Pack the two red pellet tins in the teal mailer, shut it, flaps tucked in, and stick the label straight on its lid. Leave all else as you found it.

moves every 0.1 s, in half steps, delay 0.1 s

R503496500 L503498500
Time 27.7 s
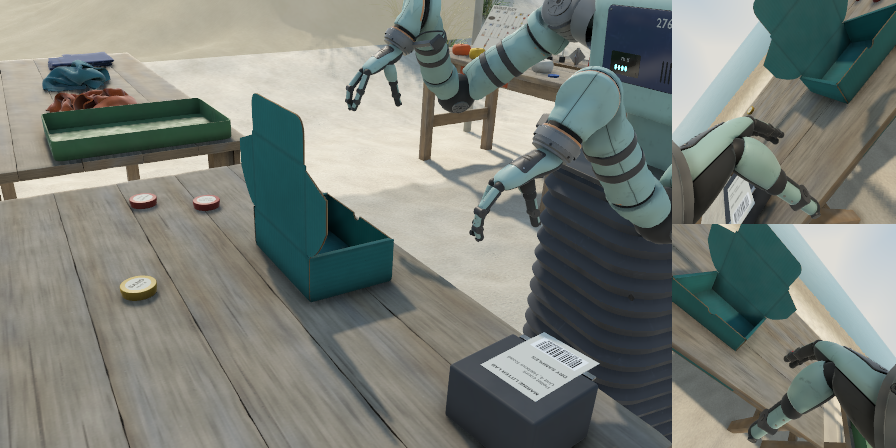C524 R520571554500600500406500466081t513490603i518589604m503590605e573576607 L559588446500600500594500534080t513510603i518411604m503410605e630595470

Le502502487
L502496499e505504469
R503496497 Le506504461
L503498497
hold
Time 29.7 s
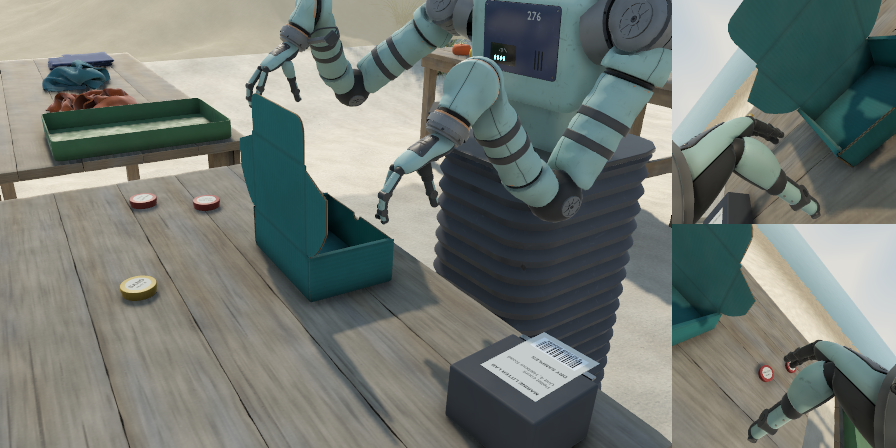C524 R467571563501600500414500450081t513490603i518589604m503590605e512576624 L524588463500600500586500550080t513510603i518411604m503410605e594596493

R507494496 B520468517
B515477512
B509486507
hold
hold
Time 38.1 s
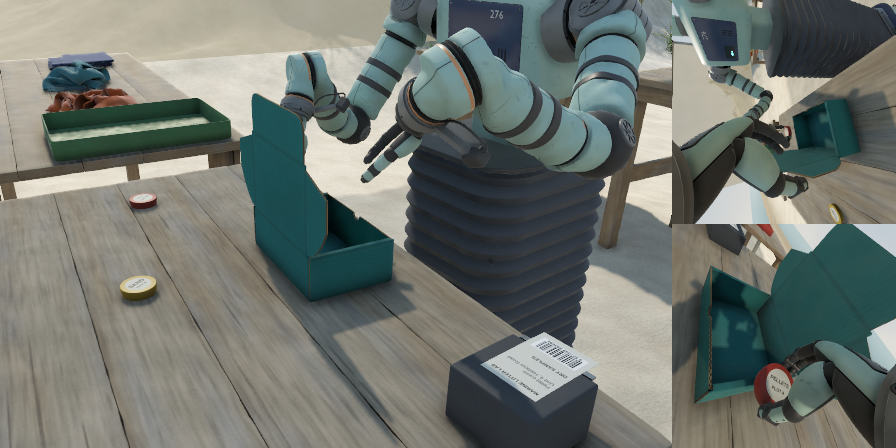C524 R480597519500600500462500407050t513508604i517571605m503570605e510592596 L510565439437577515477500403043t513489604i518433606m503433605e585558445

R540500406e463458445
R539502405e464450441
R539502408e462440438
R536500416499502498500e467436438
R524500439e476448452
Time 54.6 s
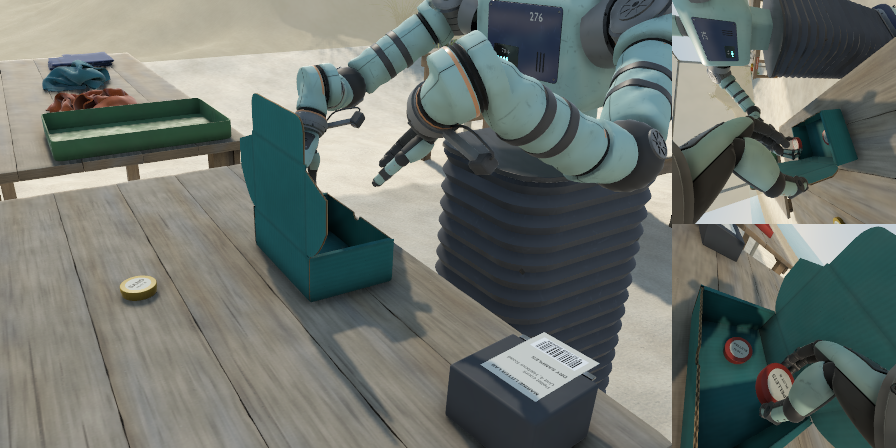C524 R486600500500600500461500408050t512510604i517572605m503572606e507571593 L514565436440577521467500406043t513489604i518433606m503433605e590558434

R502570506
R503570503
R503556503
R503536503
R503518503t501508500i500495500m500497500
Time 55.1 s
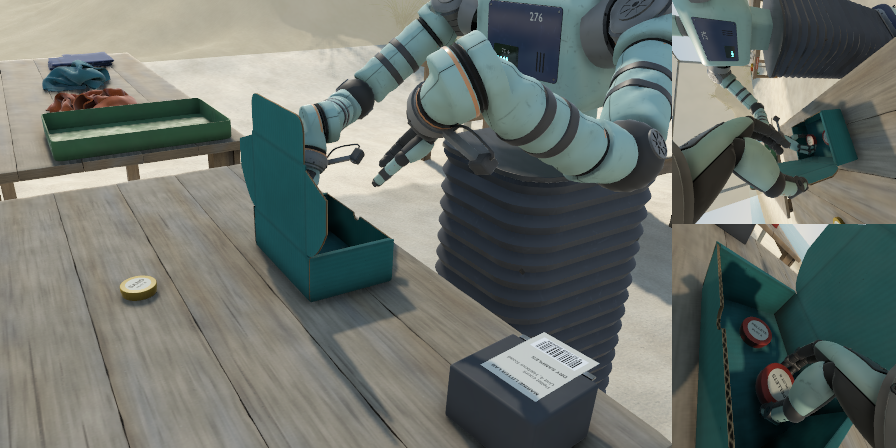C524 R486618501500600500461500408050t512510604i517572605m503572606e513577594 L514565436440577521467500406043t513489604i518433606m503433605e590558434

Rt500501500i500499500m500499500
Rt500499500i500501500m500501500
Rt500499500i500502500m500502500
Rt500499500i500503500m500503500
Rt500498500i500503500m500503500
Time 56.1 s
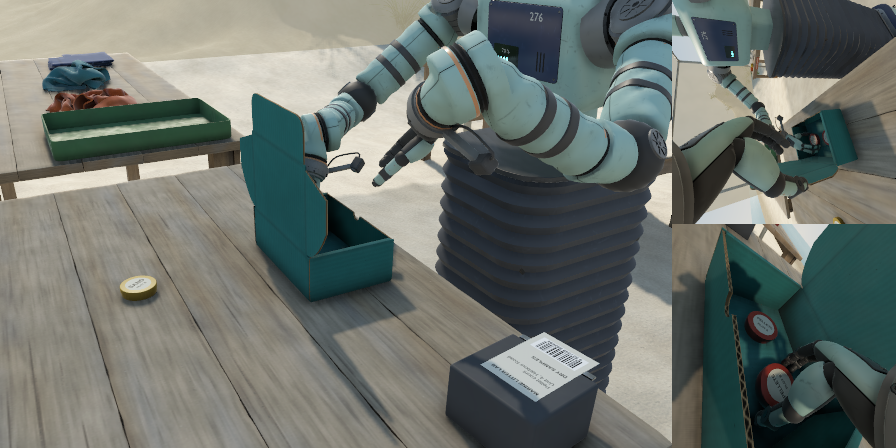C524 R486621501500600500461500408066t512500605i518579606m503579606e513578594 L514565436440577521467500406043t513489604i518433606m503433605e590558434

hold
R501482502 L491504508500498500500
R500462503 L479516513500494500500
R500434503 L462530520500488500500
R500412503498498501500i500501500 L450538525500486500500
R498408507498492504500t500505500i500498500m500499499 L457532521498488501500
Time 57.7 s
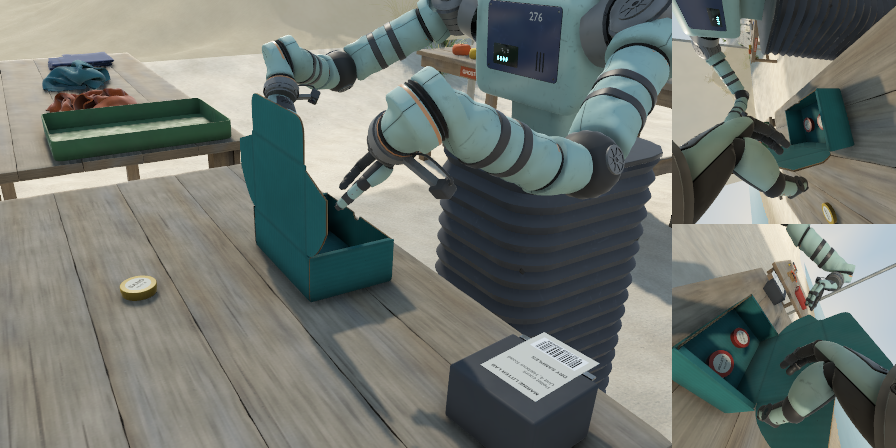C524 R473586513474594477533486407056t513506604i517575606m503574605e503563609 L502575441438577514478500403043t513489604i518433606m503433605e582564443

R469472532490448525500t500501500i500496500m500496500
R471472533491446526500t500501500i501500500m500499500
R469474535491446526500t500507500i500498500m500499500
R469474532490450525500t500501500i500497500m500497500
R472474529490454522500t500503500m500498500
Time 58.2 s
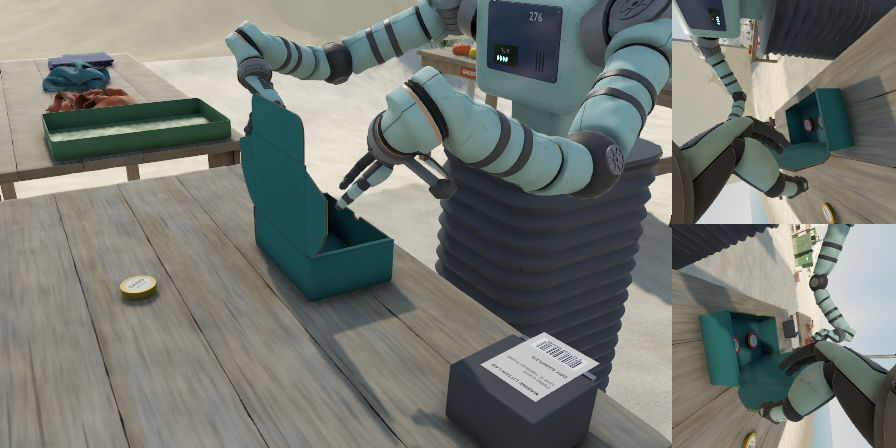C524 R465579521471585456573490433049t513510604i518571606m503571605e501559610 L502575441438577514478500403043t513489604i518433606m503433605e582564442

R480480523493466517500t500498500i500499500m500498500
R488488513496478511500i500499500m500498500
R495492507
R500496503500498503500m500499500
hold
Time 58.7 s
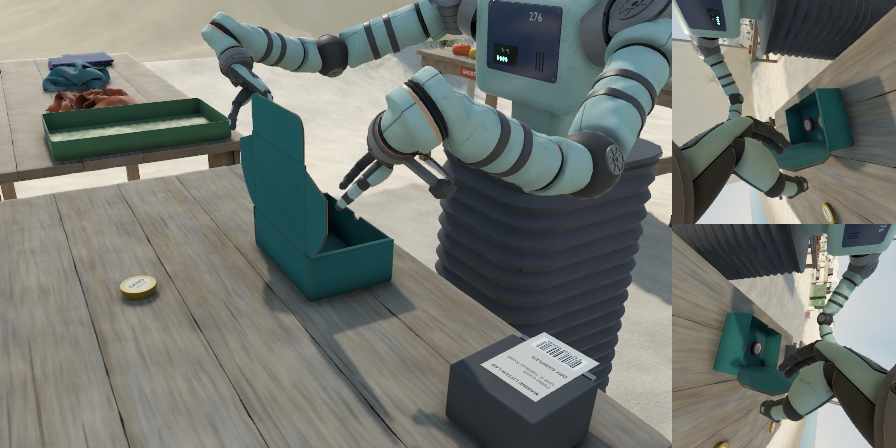C524 R459574526475577441592499461044t513511604i518568606m503568605e499555607 L502575441438577514478500403043t513489604i518433606m503433605e582564442

hold
hold
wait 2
R504496499 L503496500
hold
hold
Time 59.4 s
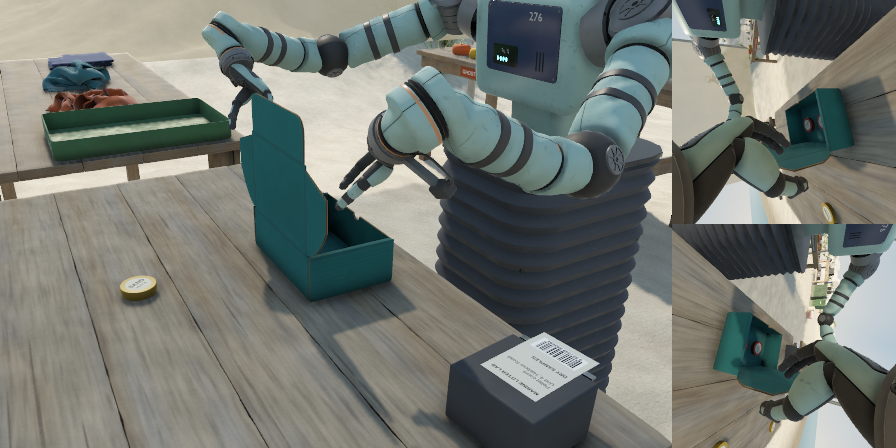C524 R459574526475576440592500461044t513511604i518568606m503568605e499555607 L502574441438577514478500403043t513489604i518433606m503433605e582564442

hold
R503508495 L495506507
R504518483 L486518512498500501500
R503528473 L480528517
R504536468 L476536521
R505534469 L477532520
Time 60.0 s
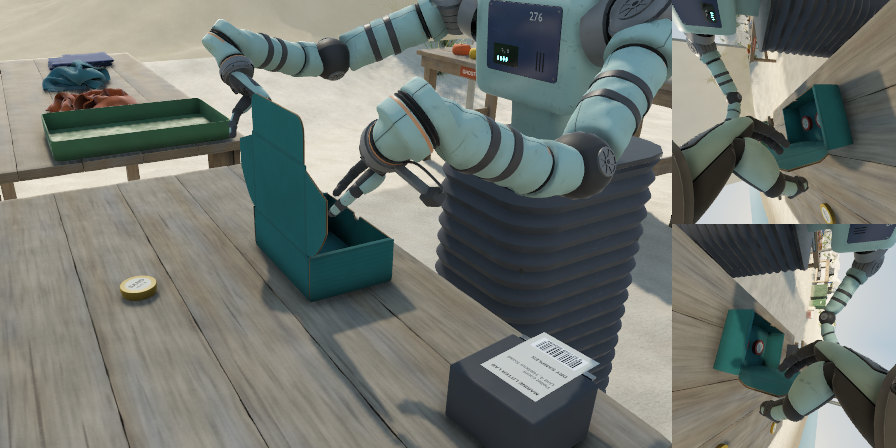C524 R459578522475576440592500461044t513511604i518568606m503568605e499557604 L499579443437577514478500403043t513489604i518433606m503433605e580566445

R505526475t500503500i500497500m500497500 L480524517t500496500i500503500m500503500
R504516483t500505500i500495500m500495500 L488516513t500494500i500505500m500505500
R504508489i500495500m500495500 L495508510i500505500m500505500
Rt500504500i500494500m500495500 L500502506t500495500i500506500m500505500
R506498500500502503500t500504500i500494500m500495500 L503498503t500496500i500506500m500505500
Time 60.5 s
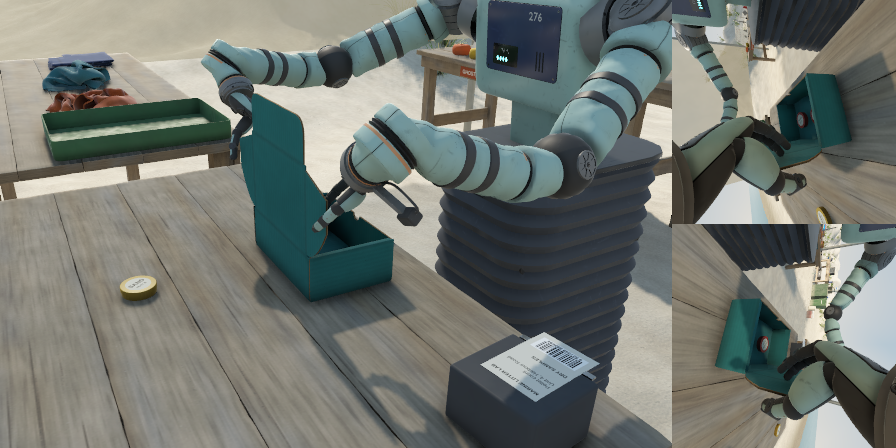C524 R459586516475576440592500461037t513515605i518564606m503564605e500559598 L494586447437577514478500403035t513484605i518437606m504437605e577567450

R511498504501508502500t500504500i500494500m500495500 L508496506500494500500t500496500i500506500m500505500
R517496507500514500500t500504500i500494500m500495500 L515496511500486500500t500496500i500506500m500505500
R526496509500522500500t500504500i500494500m500495500 L523498517500478500500t500496500i500506500m500505500e530544516
R533496508500530500500t500499500i500494500m500494500 L527498522500470500500t500498500i500506500m500505500
R538498504499534498500i500494500m500494500 L526496527500468500500t500501500i500506500m500499500
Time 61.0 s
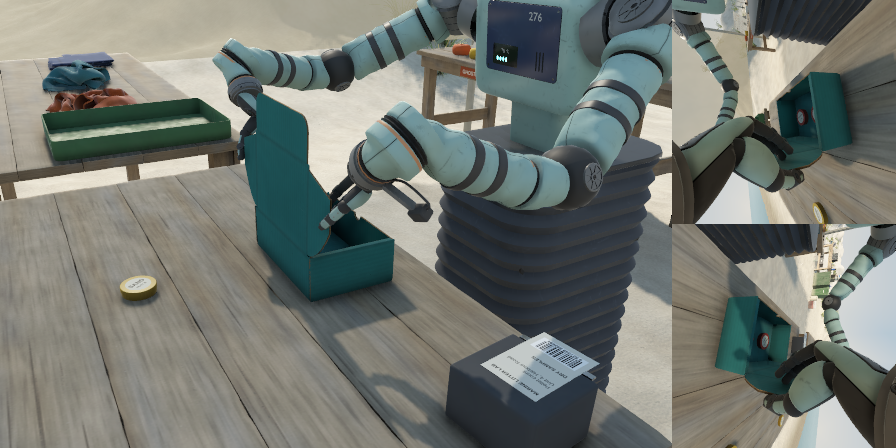C524 R462586517468577444587501451024t513519605i518555606m503556606e502563604 L496586449436577508487499401022t513480605i518446606m504444605e581573451

R538498498497532500500i500493500m500500499 L522496531501468502500i500506500
R537498494498532501500i500493500 L516498534501468502500i500507500m500498500
R535498488500532500500i500493500m500503500 L510498536500468500500i500507500
R534496481499532498500t500509499i500496498m500498500 L503498537500468500500t500491498i500504498m500502499e511532543
R533498477499532498500t500519497i499492496m500495499 L497500540501468502500t501480496i499508496m500505498e504530547
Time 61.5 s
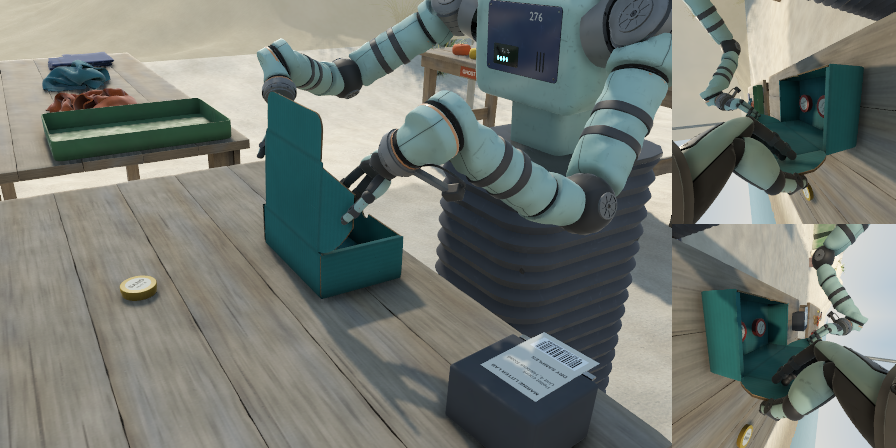C524 R470586517453576455570501428026t513512605i518547606m504554605e507569613 L501586455437577489516499401025t513486605i518454606m504443605e591585458

R527500474498532501500t502527493i499489493m500492497 L493500538500466503500t502472492i499511493m500508497e509522535
R523502472498532504500t502525492i499490494m500493497 L492500536500466503500t502475492i499510494e513516521
R523502472495532507500t502520493i500492496m500493498 L493502535498470507500i500508496m500505499e517516520
R524504476494530511500t501516495i500491496 L496506532495472512500t502483494i500509496m500503499e523520520
R525510489489520518500i501489496m500497500 L504512526490480519500i501511495e539522514
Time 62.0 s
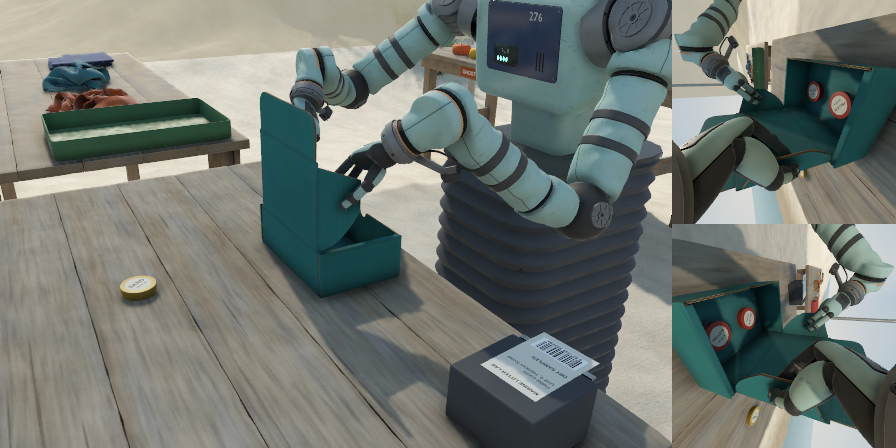C524 R478586510439574472542500409001t513528602i515539602m504546602e511576609 L500587465442574467549500413002t513471602i515461602m504451603e595592467

R523518499487510525500t501516495i501486495m500497500 L511518519488492526500t502483494i501513494m500503499e556524510
R521522506487504527500t501517494i499485493m500497500 L516522515485498529500i499514494m500503500e564526519
R518526508487502530500t501519493i498484492m500496499 L518528511484500530500t501482493
R516530510485500532500 L516532510484502530500
R515532508485500532500 L515534505484502530500
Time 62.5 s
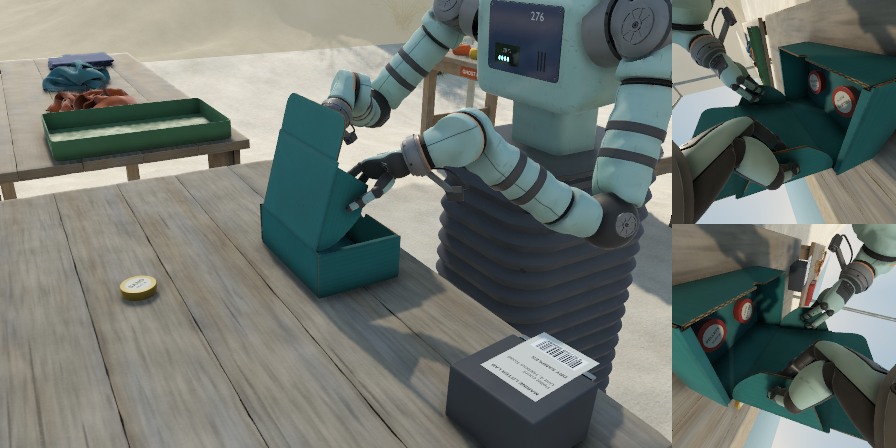C524 R483589510424558471533496406000t514528603i517538604m504541602e525588611 L503589469431557455557504418000t514471603i517461604m504455602e610599472

R512532511485500532500t501520492 L515534502484500530500
R509532513487500530500 L516534500484500527500
R508526512490500525500 L513528497486502523500
R505518509493500519500 L510522496490502516500t503480493i498515492m500502500
L506514495495500507500
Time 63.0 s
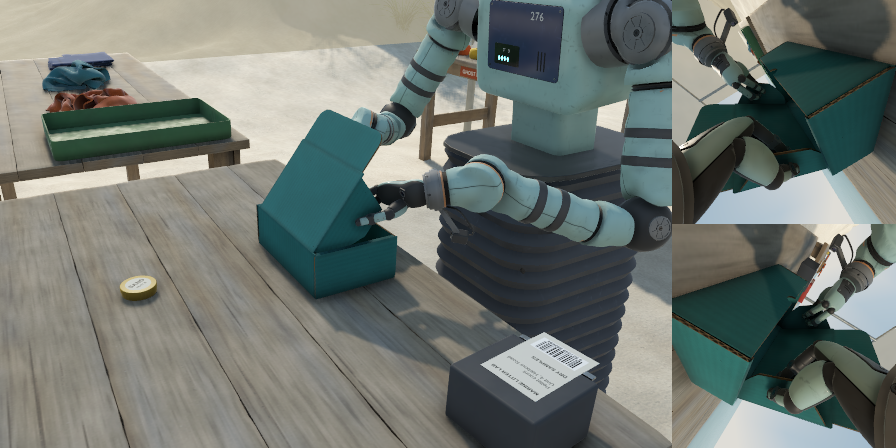C524 R486597513411527465534491406000t514527603i517537604m503539601e541596618 L507597470418527449555508417000t513471603i518461604m504456602e626601475

R501502502t500514495i498489494m500501501 L503508497i498517491
Rt500514496
Li498518490
Ri498490495
Rt501512497i498493497m500502501
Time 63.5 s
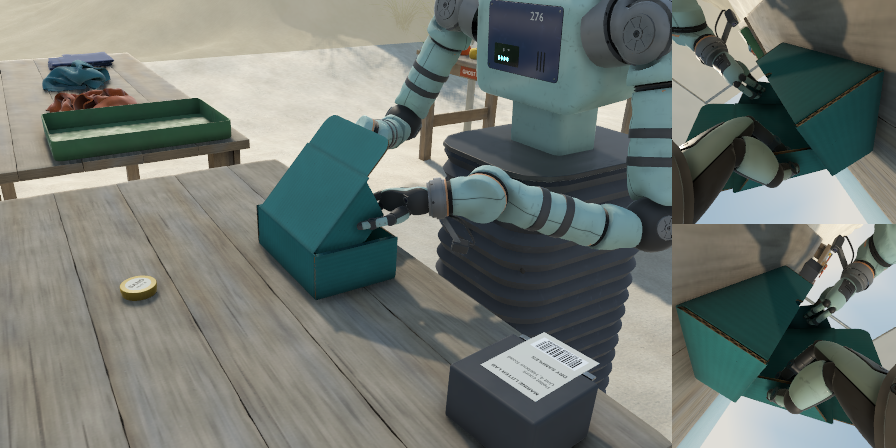C524 R486599514409523464535492407000t513527604i518536603m503540602e543597618 L508598470417523448554509417000t513470603i517461605m504457602e628601474

Rt500507498i499495498
Rt500503499i499498499m500501500
Rt500500499i498501500m500499499
Ri500502501m500500499
Rt500500499i500503501m500501500 L500504497
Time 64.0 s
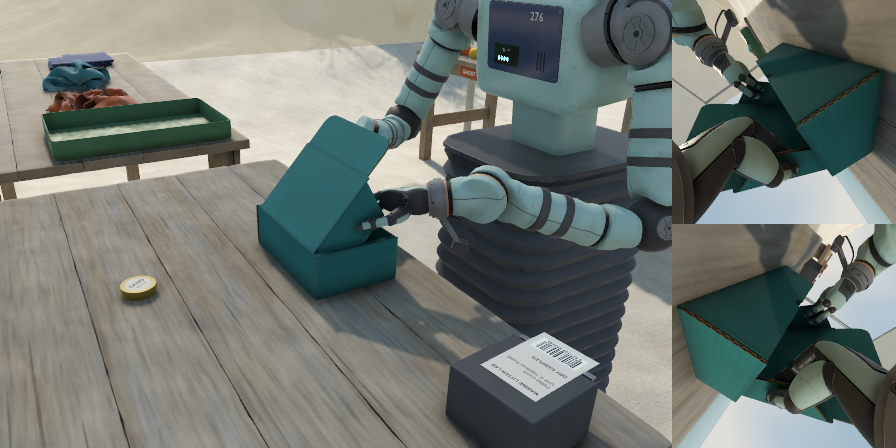C524 R486599514409523464535492407002t513525604i518536603m503542603e543597618 L508598470417523448554509417000t513470604i517461604m504457602e628601474

Rt500499500i500504502m500503501
Rt500497500i500507501m500507501
Rt500496500i500514501m500509501
Rt500497500m500508501
Rt500501500i500511501m500506502
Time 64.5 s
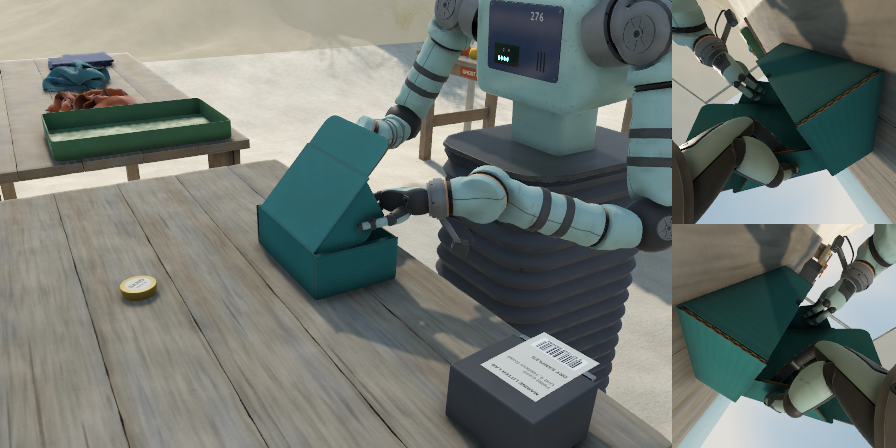C524 R486599514409523464535492407012t513521604i518542604m503547603e543597618 L508598470417523448554509417000t513470604i517461604m504457602e628601474

R503496500 Lt504481492i498518490
R511494504t500504500m500502501
R522492510t500502500i500503500m500503500
R541488517t500502500
R559482523t500500501i500504500m500503500
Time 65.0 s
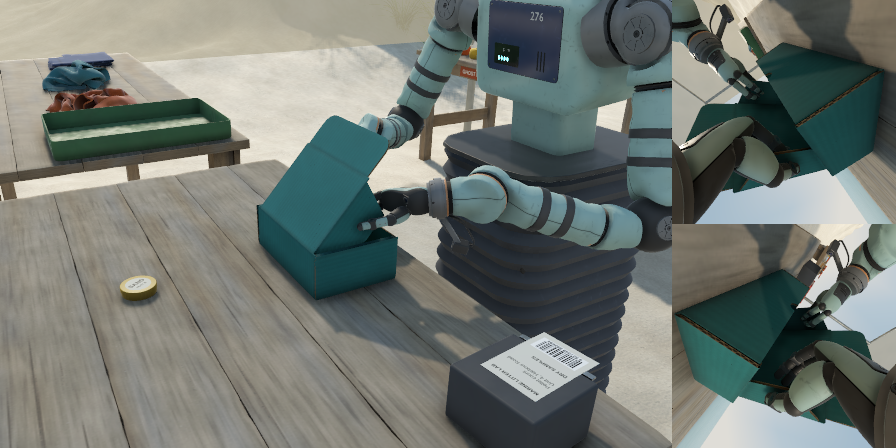C524 R489598515409523464535492407020t513521604i518554605m503555605e545597619 L508598470417523448554509417000t513470604i517461604m504457602e628601474

R568470523502494506500t500498500i500505500m500505500
R568456517505486512500t500499500i500503500m500503500
R556438507509476519500t500494499i500507500m500507500 Li498519489m500499500
R546422497511468525500t500499500i500502500m500501500
R529410491511468525500t500494500i500506500m500506500e397446513
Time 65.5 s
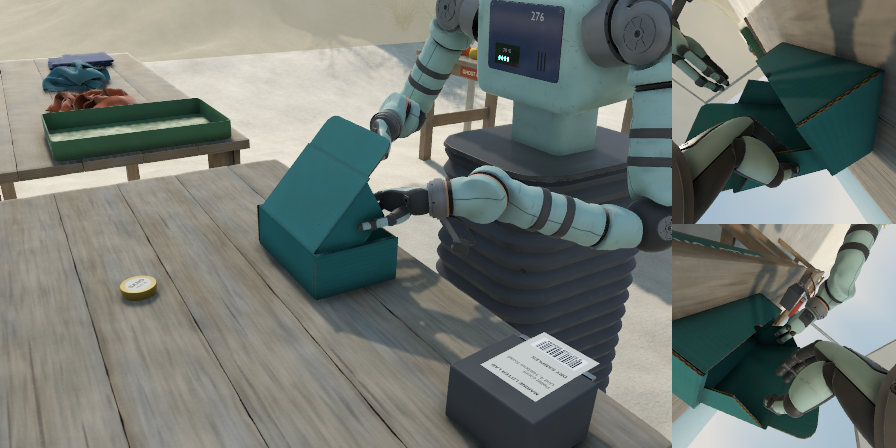C524 R506585519413516453547501412031t513518604i518561605m503561605e547595628 L508598470417523448554509417000t514470604i517461604m504457602e628601474

R515404484510472521500t500498500i500502500m500502500 Lm500502499
R506402479510476518500t500493500i500507500m500507500
R500404476509480516500t500498500i500501500m500501500
R490420464506482516500t500494500i500506500m500506500
R479442452505482514500t500498500i500501500m500501500
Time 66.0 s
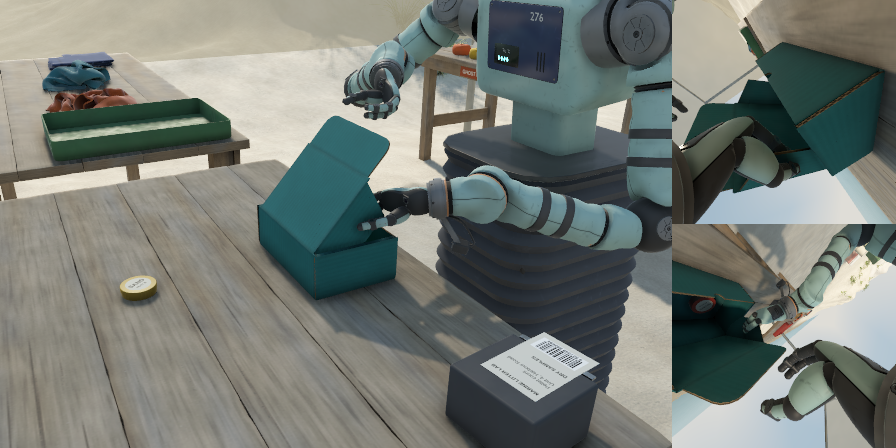C524 R509560513424506435565519426041t512513605i518566605m503566605e518578626 L508598470417523448554508417000t514471604i517461604m504457602e628601474

R470468438505484512500t500493500i500506500m500507500
R462490432506486510500t500498500i500501500m500501500
R470498444505490509500t500494500i500506500m500506500
R480500465502494506500t500490500i500510500m500510500
R491500484t500485499i500515499m500515500 Lm500500501
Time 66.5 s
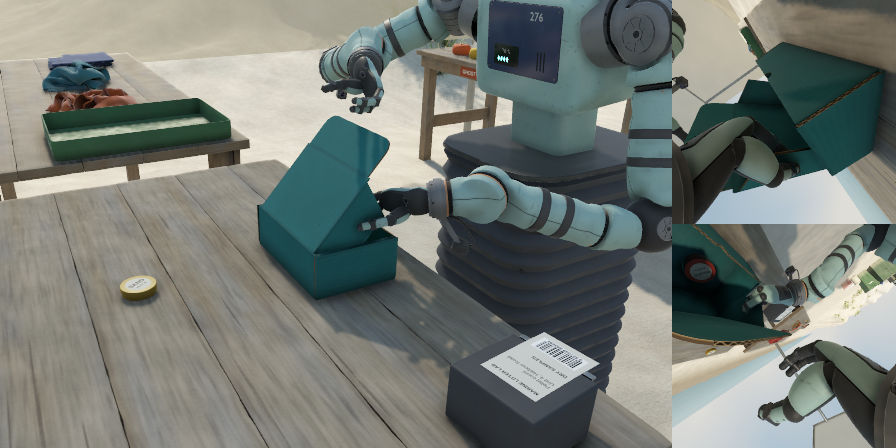C524 R501555497432502427571529435054t512506605i518573606m503573605e503562614 L508598470417523448554509417000t513470604i517461604m504457602e628601474

R499498496500498500500t501485499i500514499m500515500
hold
Rt500495499
Li498520488m500501499
hold
R502508499
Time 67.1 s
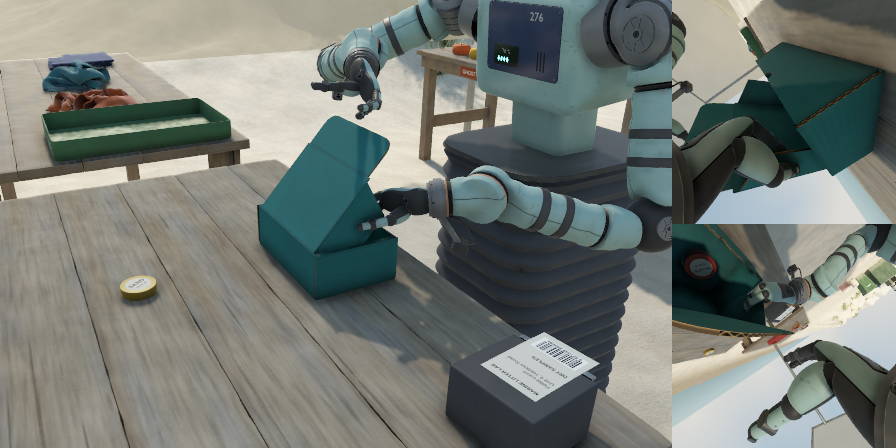C524 R500555496433502426572529436081t513489603i518589604m503589605e502561612 L508598470417523448554509417000t514470604i517461604m504457603e628601474

R503518497
R507526499495502504500
R512530505491502508500
R518530508483500514500
R520528511479500521500
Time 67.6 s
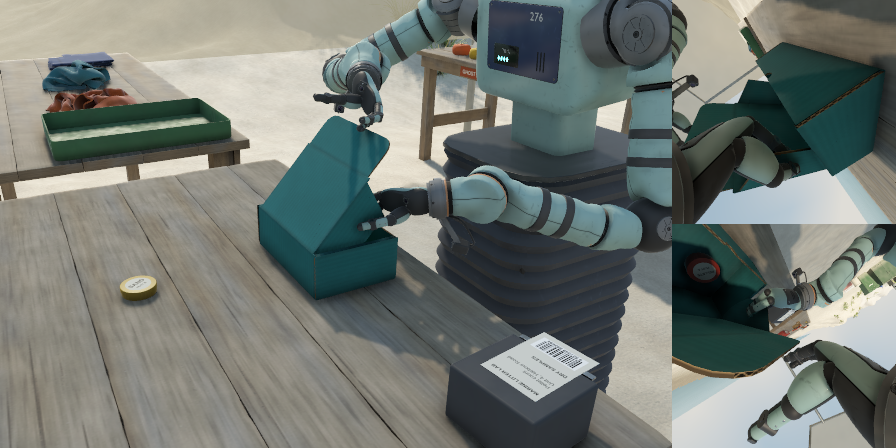C524 R501561496433497426570529435081t513489603i518589604m503589605e506567613 L508598470417523448554509417000t513471604i517461604m503457602e628601474

R522526513477500523500i500501500 Lt504483493i498519489m500499500
R518528511476500524500i501501500 Lt503487496i498515492m500497502
R514530509476502524500i502501500 Lt502488496m500498501
R512532508476502524500i503501500 Lt501493498i499510495m500497501
R508540506477502523500 Lt501490497i498511494m500499500
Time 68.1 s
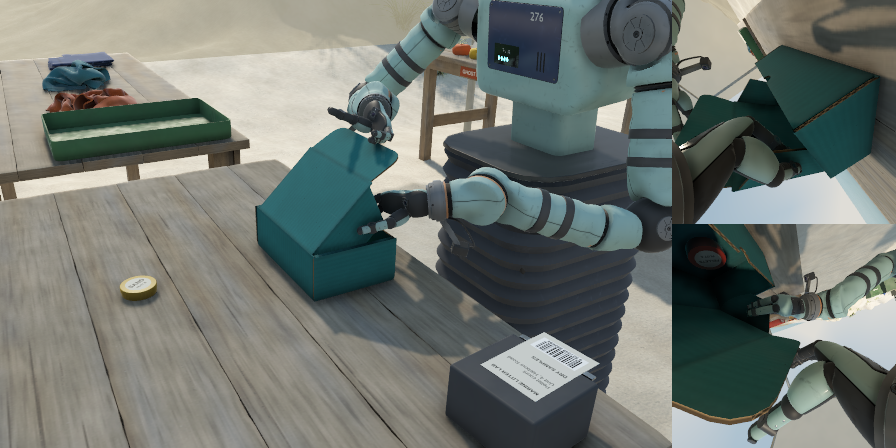C524 R507567499436469430565527429081t512489603i515589604m503590605e523585618 L508599469418523448555508417001t515472604i518462604m503455603e628601474

R505546503480502520500 Lt501487496i498512494m500501500
R500542500485502516500i504502500 Lt501483494i499512494m500502499
R496534498489500512500 Lt501480493i498513493m500502499
R495520497i504502499 Lt502478491i497515491m500502498
R497506497498502504500 Lt502478491i498516491m500502499
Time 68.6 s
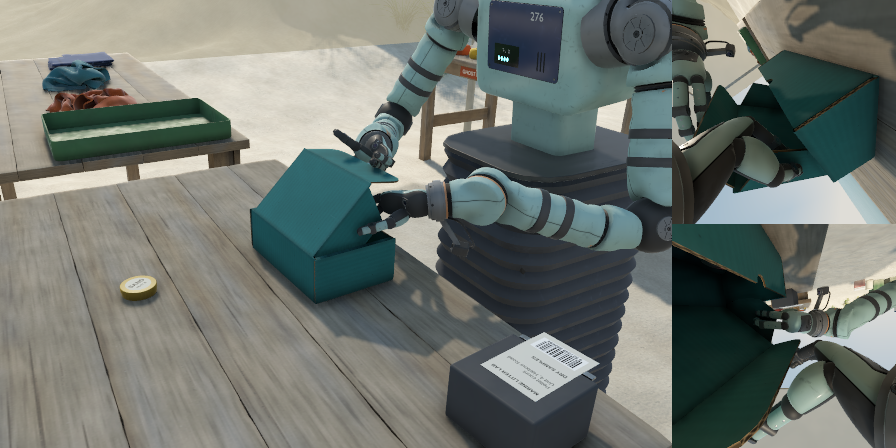C524 R508576500442449436561525425081t512489603i517588605m503590605e538595616 L508599469418523448555508417001t515473605i518463604m503456603e627601474

Ri503503499
Ri502505498
Lt502483493i498513493
Ri501505498 Lt501493498i499505498
Ri501505498 Lt500501500i500499500m500499500
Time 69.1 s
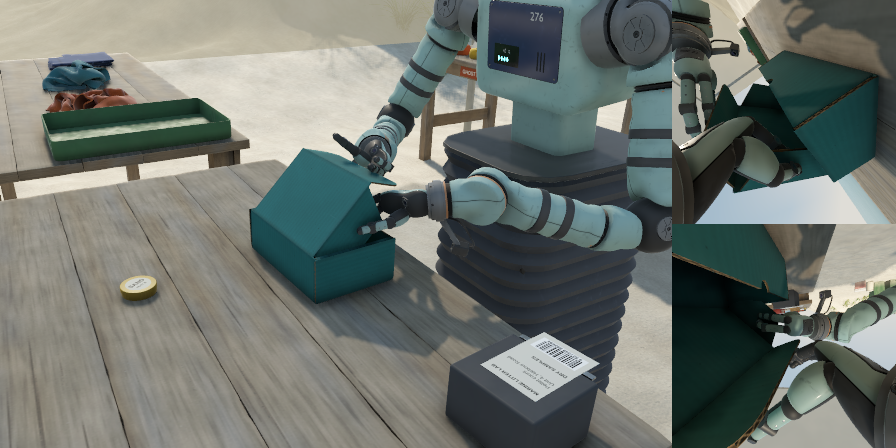C524 R508578500443447437561525425081t512489603i519587605m503590605e538595616 L508599469418523448555508417000t515472604i517462604m503458602e627601474

Lt500501500m500498500
Ri501505498 Lt500501500i501498501m500497500
Ri500505498 Lt500501499i500496501m500497500
Lt500503499i500492501m500494501
Lt499503499i500486501m500494502
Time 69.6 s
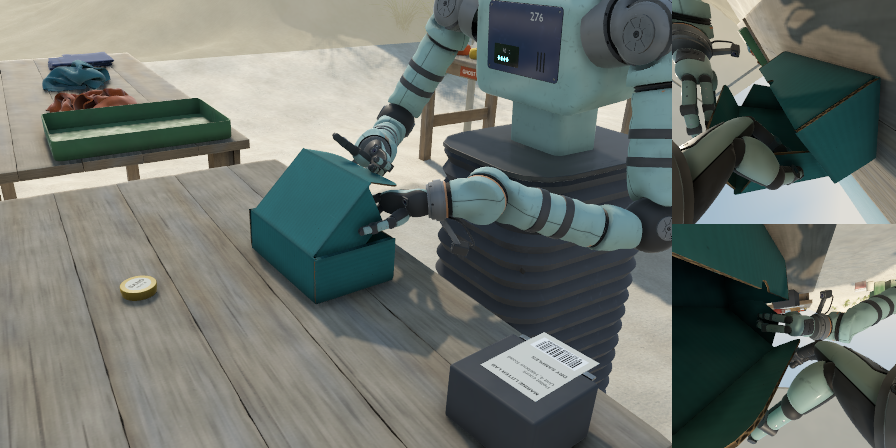C524 R508578500443447437561525424081t512489603i519589604m503590605e539595616 L508599469418523448555508417005t514476605i517462604m503455602e627601474

Lt499502500i500487501m500494503
Lt499500500m500496502
L503496500t499498500i500495500m500496501
Ri501501499 L511494506t499497501
L522492513t499499501i501497500m500497501
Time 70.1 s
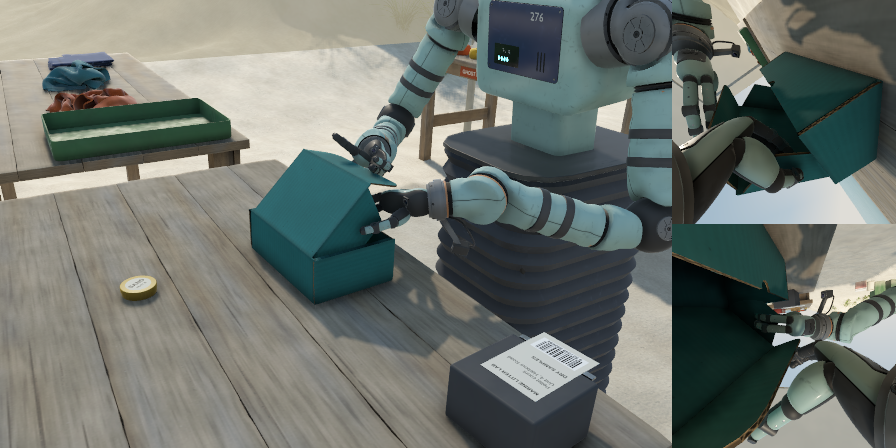C524 R508578500443447437560525424081t512489603i518591603m503590605e539595616 L508598470418523448555508417018t513478604i517447605m503447605e628601474

L541486523e536504529
Ri500502499 L558482524502500499500i500497500m500498500e550502533
L564478503505500493500t500502500i500497500m500497500
Ri501503499 L560478472507500486500t500500499i500499500m500499500
R500498500 L549478444511502480500t500504499i500496500m500496500
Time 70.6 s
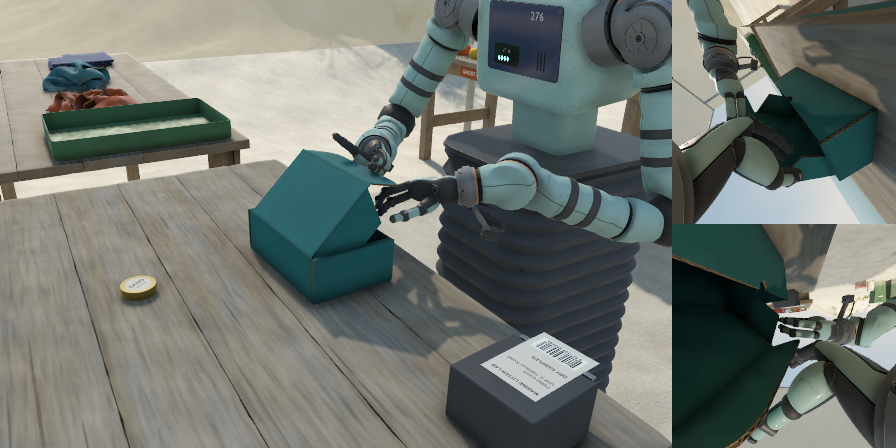C524 R508578500443447437560525424081t512489603i517588604m503590605e539595615 L520595473418526449555508417021t512478605i518443605m503444605e638601479

L533480426516502473500t500501500i500499500m500499500
L499486426519502467500t500507500i500494500m500494500e470466407
L466494437522502462500t500502500i500498500m500498500e430466410
L436498445524500458500t500507500i500494500m500493500e396456408
Ri501500499 L414502447526500454500t500501500i500499500m500499500e373444415
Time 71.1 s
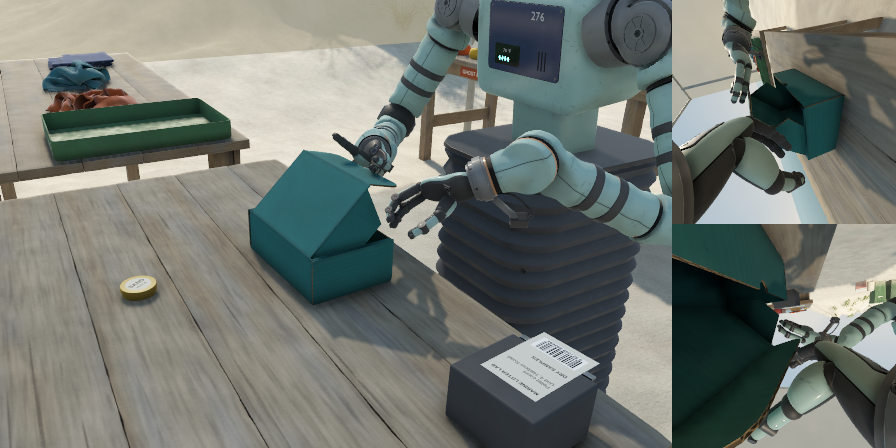C524 R508578499443447437560525424081t512489603i518591604m503590605e539595616 L522593454431559459555506417031t512483604i518438605m503439605e634592456

Ri501500500 L407504451526502454500t500506500i500494500m500494500e363434434
L407504457524502455500t500501500i500499500m500499500e364428457
L411508474524502461500t500507500i500494500m500494500e369434484
Ri501500500 L416514491521502466500t501502500i500499500m500499500
L421522516515500474500t501506500i500494500m500494500
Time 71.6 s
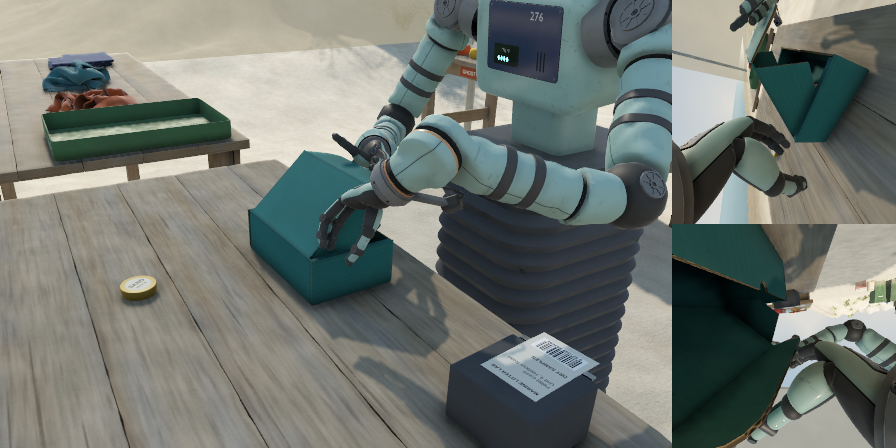C524 R508578499443447437560525424081t512489603i518590604m503590605e539595616 L498597444462590478555503417043t512489605i518433606m503432605e598575441

Ri501499500 L425528536510500481500t500506500i500494500m500494500
Ri501500500 L431534555507500486500t500505500
L437538568503500492500
L454534566502500496500
L476526558500502497500
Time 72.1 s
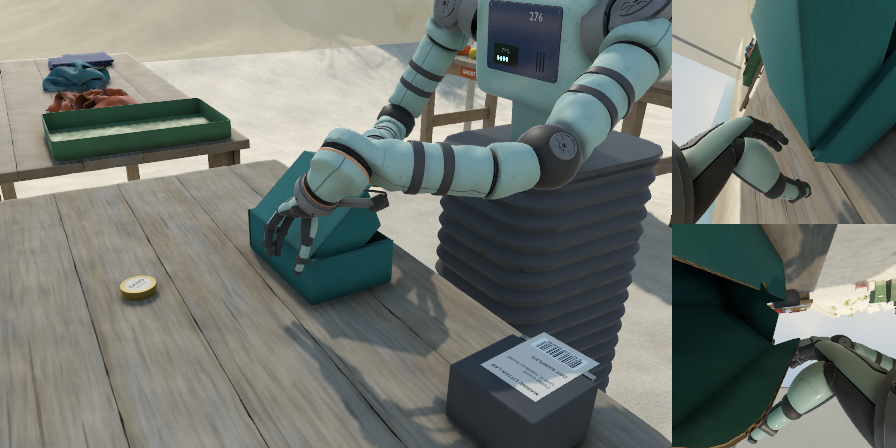C524 R507578500443447437560525424081t512489603i518590604m503590605e539595616 L479606456477596486555501417055t513494605i518426606m503426605e572565452

L501516544
L519504531
Ri501499500 L524500519
L519500513
hold
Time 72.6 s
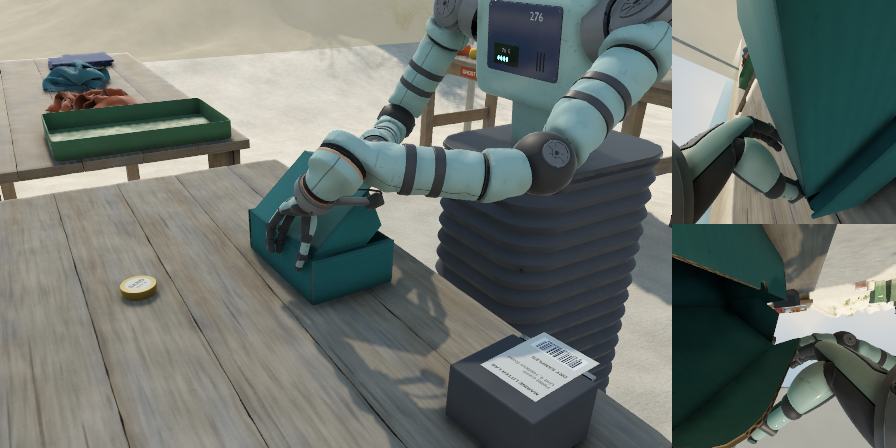C524 R508578500443447437560525424081t512489603i518589604m503590605e539595616 L480609464478596486555500416056t512494605i517426606m503426605e572568456

L505500503
hold
Lt502501500
R500496500i502498500 Li502500500
R493494495507500502500i501497501
R487492488516500500500i501495502
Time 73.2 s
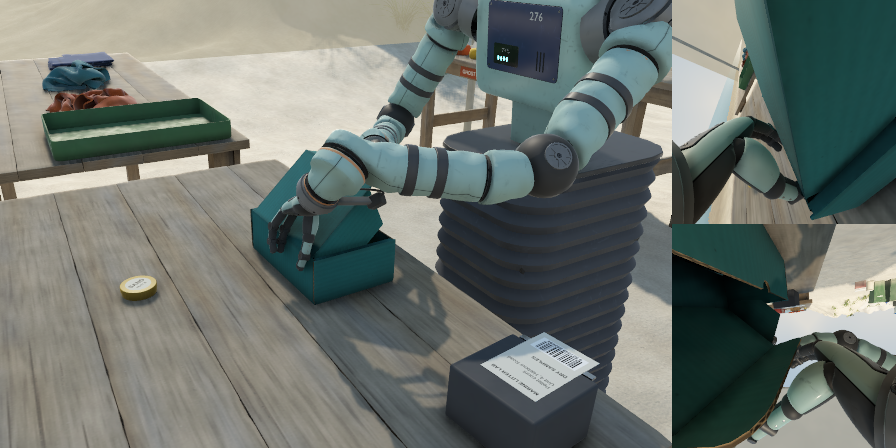C524 R508578500443447437561525424081t512489603i518588604m503590605e539595616 L481609465478597486555501417056t512495604i517426605m503426605e573569455

R482490479529498496500i501493502 Lt502501500
R479490476540498494500 Lt502501500
R483496480546498492500
R488502486546498489500i502498501e396398484 Lt503500500i502500500
R489510488548496485500e407390475
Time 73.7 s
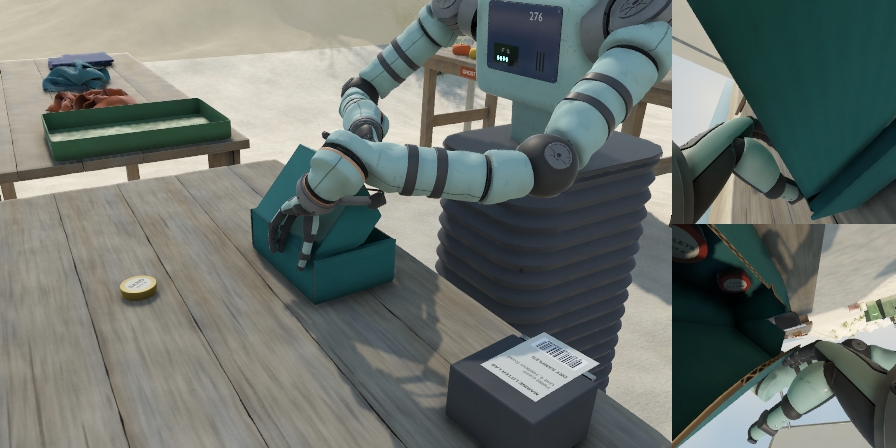C524 R504578494443470424564541436081t512489603i517581606m503590605e516580615 L481609465478597486555501417056t512495604i517427605m503426605e573569455

R489518488547494481500i503499501e415378463
R489522488544492478500i504500500e429372455
R488526489543494476500 Li502499499
R492530494536498474500i504501500
R499536498529502472500
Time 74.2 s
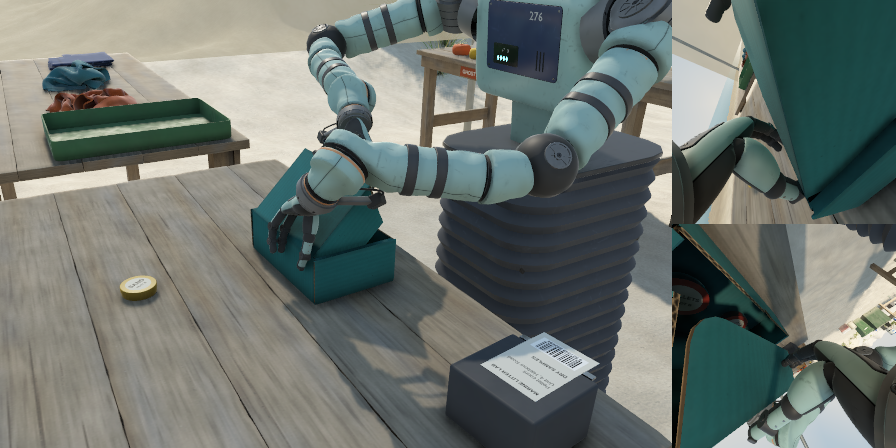C524 R501585491447518417578549461081t512489603i517580606m503590605e497549606 L481609465478597486555501417055t513495604i518427605m503426605e573569455

R501542502525508471500
R503544503521512469500t502501500i502499500
R507540508516508470500 Lt501501500i502498501
R512534511512502471500i501498500
R517528514505492475500t502500500i500497500
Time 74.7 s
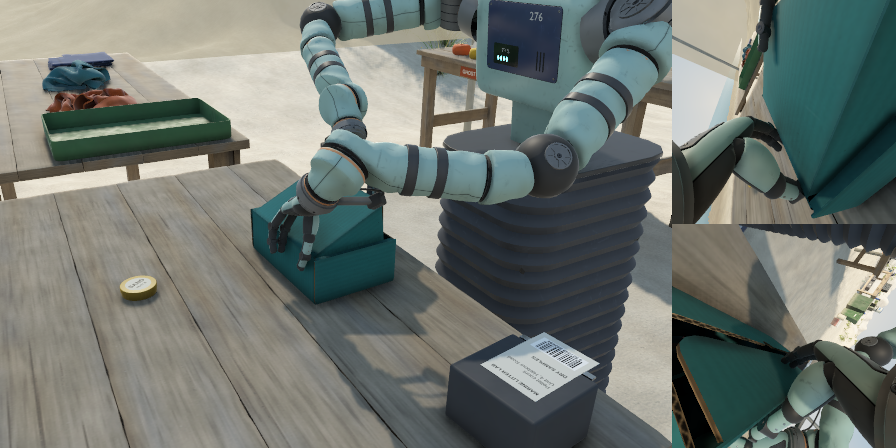C524 R502596492451545425587534463081t512490603i520583606m503590605e493537598 L481609465478597486555501417055t513495604i518427605m503426605e573569455

R514520517500484479500i499496501 Li501499500
R506518516494490478500i498503500e511416421
R504520510490500474500i498507499e507488462 Lt499500500
R507522505492506475500t505501500i499508498 L503498503500500500500i500501500
R504518502494508481500t506500500 Li500501500
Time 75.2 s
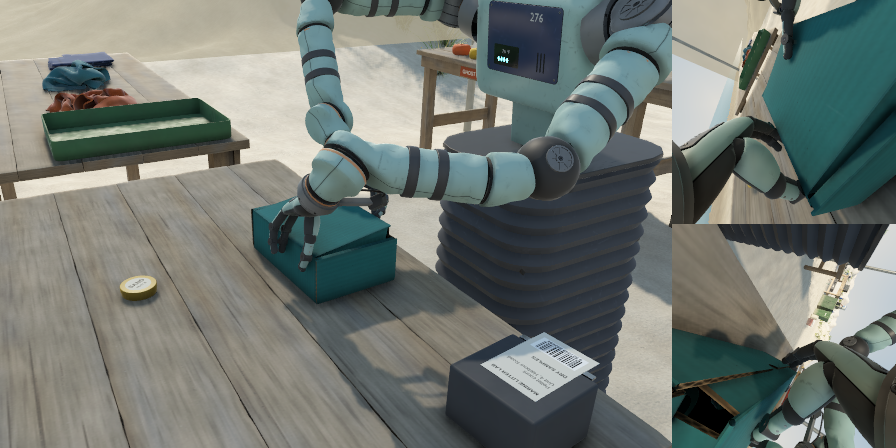C524 R506604495468553421594510469081t510490603i518585605m503590605e494520584 L481609465478597487555501416057t513495604i518425605m503426605e574570455

R504512502 Li500501500
Rt506500500 Li500501500
Rt507501501
Rt508502501
Rt509503501
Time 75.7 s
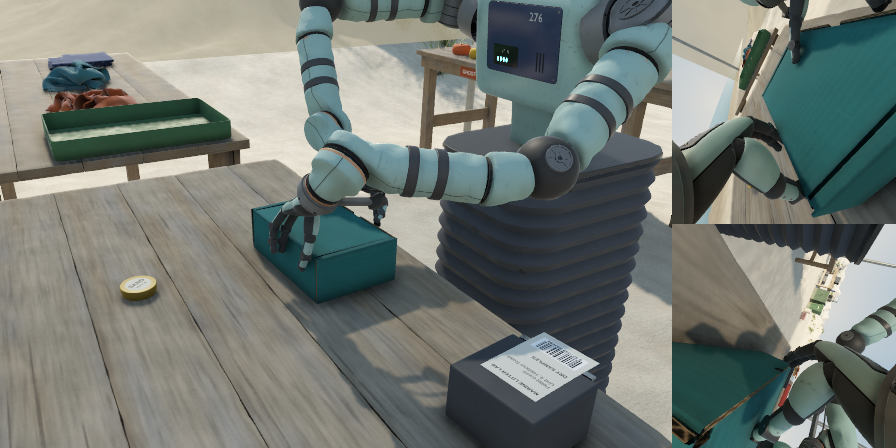C524 R506606495469553421594504466081t510490603i518589604m503590605e494524584 L481609465478597487555501417056t513495604i518426605m503426605e574570455

Rt509504501
hold
Rt508503500
Rt508502500
R506498500 L502494499
R507490502t508501500 L500480494
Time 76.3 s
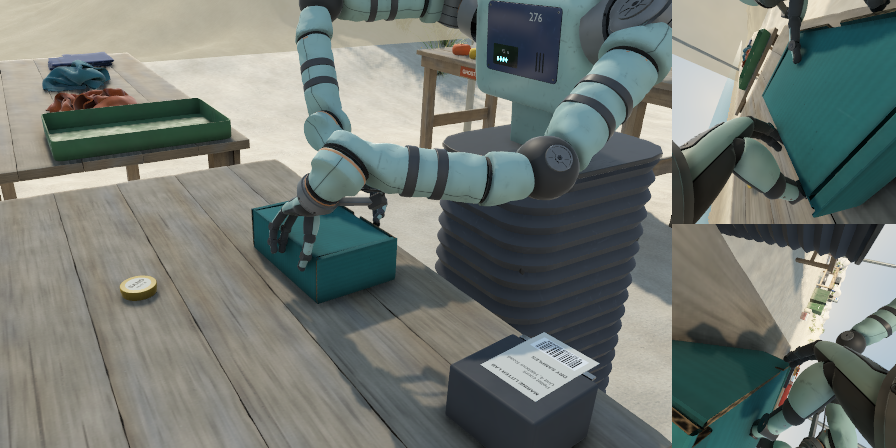C524 R505606495469553421594504466081t512492603i518589604m503590605e494524584 L481609465478597486555501416056t513495604i518427605m503426605e574570455

R507478502t508505502i500498501m500497500 L501466486
R503466503500504494500t505503500i500499500m500498500 L513454470502492506500
R497460505503510492500t497504502i500494501m500498500 L530444455506484513500
R484468506508516488500t494502501i500497501 L551446443509476519500
R471480509512522484500t494509501i500499500m500497500 L565454438511470522500t500499500i499501500
